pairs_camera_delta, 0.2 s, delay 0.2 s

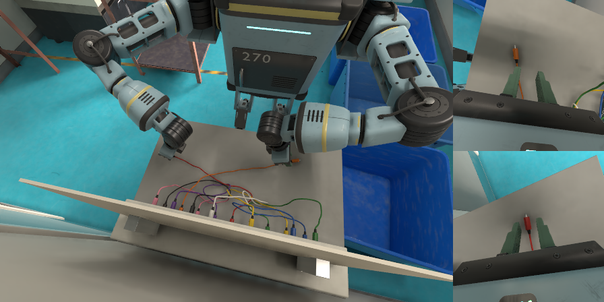R -225 -5 806, -37 25 90, 37 -84 39, 30. L 218 27 724, 46 44 77, -14 89 -43, 30. Base. Camera 765, -3 -43 -90

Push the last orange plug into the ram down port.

L: position x=+40 y=-10 z=+43 rotation rx=-0.2 ry=-6.6 rz=-13.7 | base forward=+0 left=+0 turn_left=+0.0
